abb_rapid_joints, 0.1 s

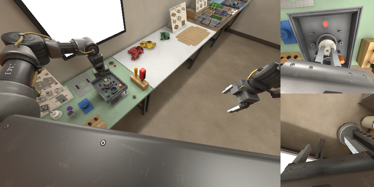R joints 115 64 -122 118 -77 5 -125, 419 -440 1127, 0 0 -100, -100 6 0, 110. L joints 87 39 -111 82 -68 1 -11, 560 358 1000, 0 0 -100, 59 -81 0, 20. Torso joints 914. Base. Camera 117 10 1594, 51 8 -86, 15 -99 0
T_ROB_R: MoveAbsJ [115.0,64.4,-122.2,118.3,-77.0,5.0,-124.9], vmax, fine, tool0;
T_ROB_R: g_MoveTo 110.0;
T_ROB_L: MoveAbsJ [87.3,39.5,-110.7,81.6,-67.5,1.2,-11.0], vmax, fine, tool0;
T_ROB_L: g_MoveTo 20.3;
Set_torso [914.1];
Set_base [0.0,0.0,0.0];

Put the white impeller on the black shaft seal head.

T_ROB_R: MoveAbsJ [115.0,64.4,-122.2,118.2,-77.0,5.0,-125.0], vmax, fine, tool0;
T_ROB_L: MoveAbsJ [87.1,39.5,-110.8,81.6,-67.4,1.0,-11.1], vmax, fine, tool0;
T_ROB_L: g_MoveTo 0.0;
Set_base [0.0,0.1,0.0];
